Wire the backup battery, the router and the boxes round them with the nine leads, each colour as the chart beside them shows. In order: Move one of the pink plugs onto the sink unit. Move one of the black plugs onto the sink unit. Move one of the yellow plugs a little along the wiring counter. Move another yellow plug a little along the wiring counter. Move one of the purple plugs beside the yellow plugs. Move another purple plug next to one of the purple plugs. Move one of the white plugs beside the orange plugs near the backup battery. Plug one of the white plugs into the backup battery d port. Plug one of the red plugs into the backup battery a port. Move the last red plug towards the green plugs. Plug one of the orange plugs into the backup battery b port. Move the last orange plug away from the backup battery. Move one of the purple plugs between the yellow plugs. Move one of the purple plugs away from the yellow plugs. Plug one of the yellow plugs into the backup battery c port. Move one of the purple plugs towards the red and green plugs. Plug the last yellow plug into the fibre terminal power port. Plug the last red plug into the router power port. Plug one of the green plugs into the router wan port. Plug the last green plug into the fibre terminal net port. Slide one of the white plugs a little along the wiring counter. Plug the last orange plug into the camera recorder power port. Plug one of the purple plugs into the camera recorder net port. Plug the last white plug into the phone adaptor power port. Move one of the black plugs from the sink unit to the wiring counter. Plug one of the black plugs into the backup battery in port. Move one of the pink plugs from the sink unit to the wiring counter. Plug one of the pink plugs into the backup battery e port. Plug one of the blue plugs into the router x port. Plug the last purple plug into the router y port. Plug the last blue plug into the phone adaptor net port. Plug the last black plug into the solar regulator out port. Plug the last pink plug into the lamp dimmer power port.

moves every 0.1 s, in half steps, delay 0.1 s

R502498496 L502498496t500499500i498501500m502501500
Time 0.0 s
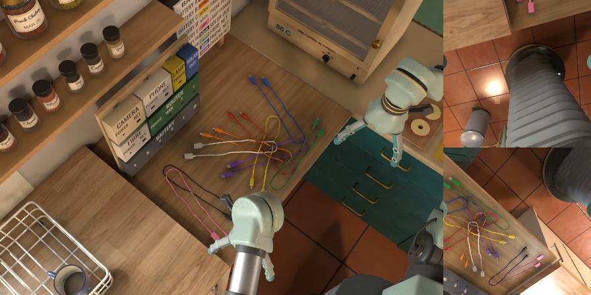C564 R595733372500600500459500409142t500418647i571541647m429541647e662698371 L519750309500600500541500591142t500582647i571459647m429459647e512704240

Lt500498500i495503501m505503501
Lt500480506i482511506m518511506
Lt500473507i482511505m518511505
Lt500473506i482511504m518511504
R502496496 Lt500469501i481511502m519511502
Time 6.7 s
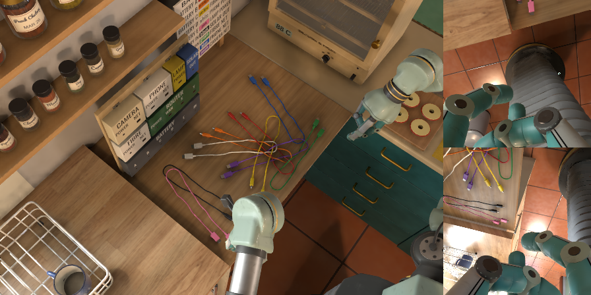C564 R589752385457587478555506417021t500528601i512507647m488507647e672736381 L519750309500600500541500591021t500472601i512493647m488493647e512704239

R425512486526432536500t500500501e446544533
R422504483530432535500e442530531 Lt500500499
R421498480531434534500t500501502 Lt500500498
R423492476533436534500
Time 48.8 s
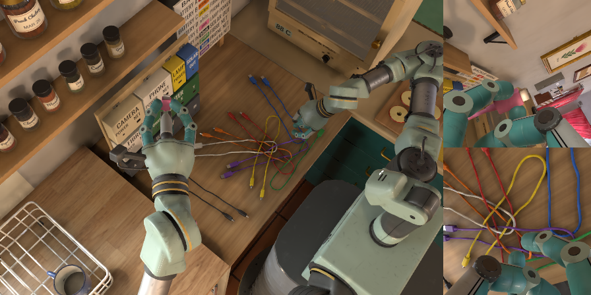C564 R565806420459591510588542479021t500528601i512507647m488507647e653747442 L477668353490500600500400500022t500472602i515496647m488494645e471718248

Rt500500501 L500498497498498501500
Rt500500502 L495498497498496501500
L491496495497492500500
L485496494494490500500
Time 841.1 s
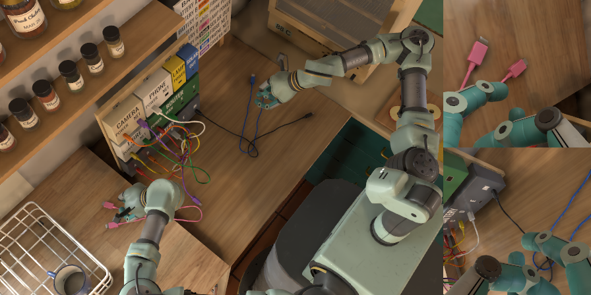C564 R534787437438576516574564481021t500528601i512507647m488506647e639736445 L433806354438576517426436521028t500471602i516491646m484490647e462744276

L500504497500496500500
hold
Rt500500501
hold
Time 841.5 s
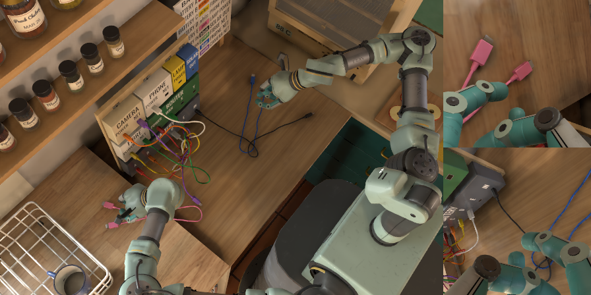C564 R535787437438576516574564481021t500528600i512507647m488506647e640736445 L432808354438577515426436519028t500471602i516491646m484490647e462744277

Rt500500502 L502498499
hold
R499496496 L500498497
Rt500500498 L499498496
R499496496
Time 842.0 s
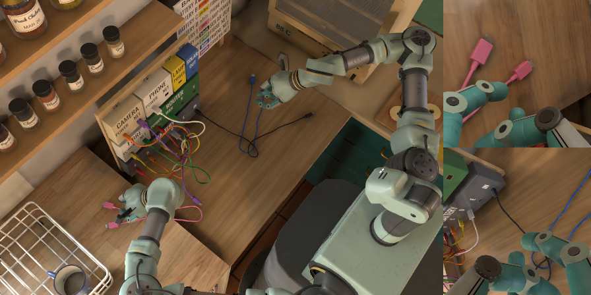C564 R534787437438577516574564481021t500528602i512507647m488506647e639736445 L432808354438577516426436519028t500471602i516491646m484490647e462745277

L499498496
hold
hold
Rt500500501
Rt500500502 Li502499500m498499500
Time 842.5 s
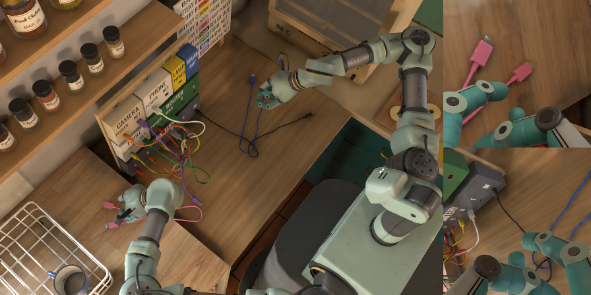C564 R534787437438576516574564481021t500528600i512507647m488506647e639736445 L432808354438577516426436519028t500471602i516491646m484490647e462745277

hold
hold
Rt500500501
Rt500500498
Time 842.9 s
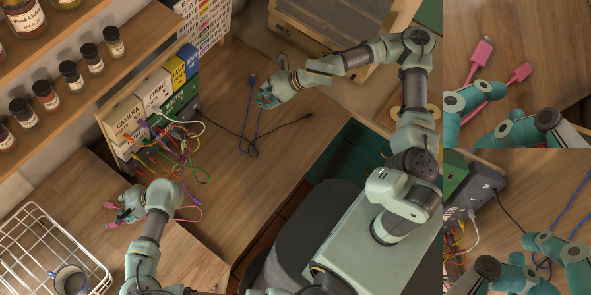C564 R534787437438577516574564481021t500528601i512507647m488506647e639736445 L432808354438577515426436519031t500471602i518490647m482489647e462745277

hold
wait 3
Rt500500501
Rt500500502
Rt500500502
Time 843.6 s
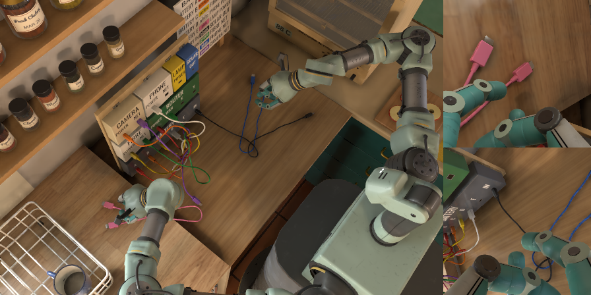C564 R534787437438577516574564481021t500528601i512507647m488506647e639736445 L432808354438577515426436519031t500471602i518490647m482489647e462745277

hold
Rt500500501
Rt500500498
L499500498
L490504501500502500500
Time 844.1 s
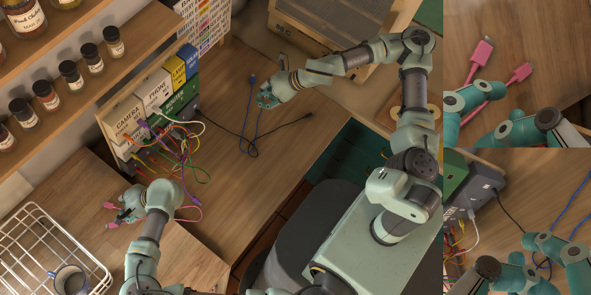C564 R534787437438577516574564481021t500528601i512507647m488506647e639736445 L432808354438577516426436519031t500471602i518490647m482489647e462745277

L478510505500504500500
L462516508500506500500e500512506
Rt500500501 L452522511500508500500
L448524512500508500500
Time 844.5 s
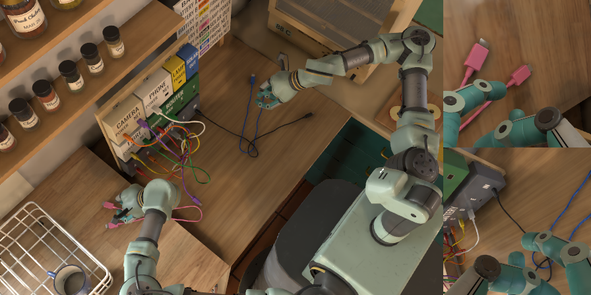C564 R534787437438576516574564481021t500528600i512507647m488506647e639736445 L428810355438577517426436521031t500471602i518490647m482489647e462746277

R500496497t500500502 L454526510
L467526507503504500500
L481526503
Rt500500498 L493522501
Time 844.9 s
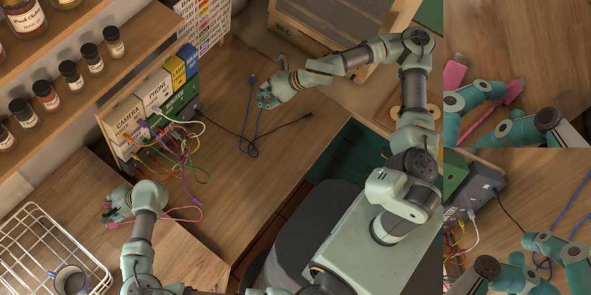C564 R534787437438577516574564481021t500528602i512507647m488506647e639736445 L421815357439577519427436523031t500471602i518490647m482489647e463750278

L497516497500502500500
hold
Li500499500
Li500497501m499498501
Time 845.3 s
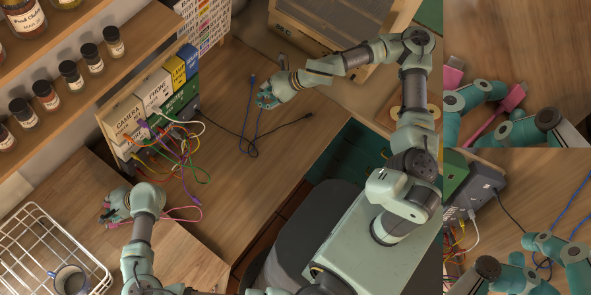C564 R534787437437576516574564481021t500528600i512507647m488506647e639736445 L420817357439577520427436523030t500471602i518491646m482491646e463751278

Rt500500501 Li499496501m499497502
Rt500500502 L500502497i499495502m499495503
Rt500500502 Li494498501m506500501
Li486505495m513506495
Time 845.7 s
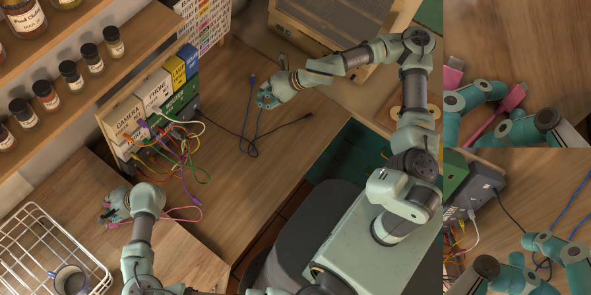C564 R534787437437576516574564481021t500528601i512507647m488506647e639736445 L420817357439577520427436523030t500471602i518490647m482490647e463751278

Rt500500501 Lm514506494
Rt500500498 Li490503496m511503495
Li491500497m511500496
Lm510499497
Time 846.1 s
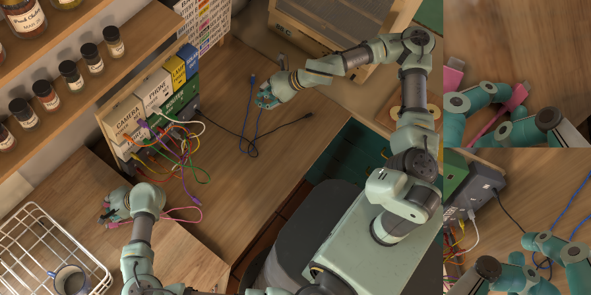C564 R534787437438577516574564481021t500528601i512507647m488506647e639736445 L420817357439577520427436524023t500471602i514494646m486494646e463752278

Li491499497
hold
Rt500500501
Rt500500502
